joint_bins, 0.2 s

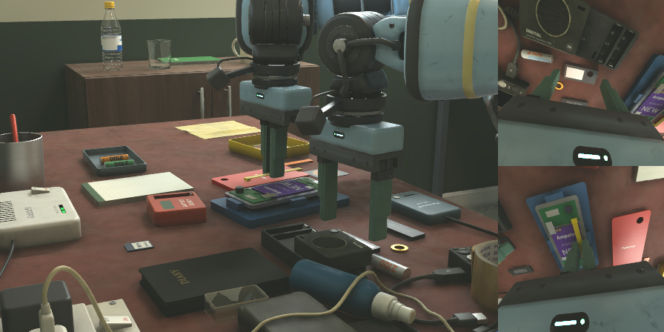R joints 116 8 -86 74 -98 91 -125, 566 -4 52, 1 -1 -100, 19 -98 1, 7. L joints 114 37 -86 94 82 -89 68, 551 189 34, 0 1 -100, 19 -98 -1, 77. Torso joints 315. Camera 954 828 300, -37 -89 -26, -92 39 0

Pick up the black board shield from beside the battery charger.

128 127 128 127 128 128 128 0 128 129 128 128 128 128 127 178 128
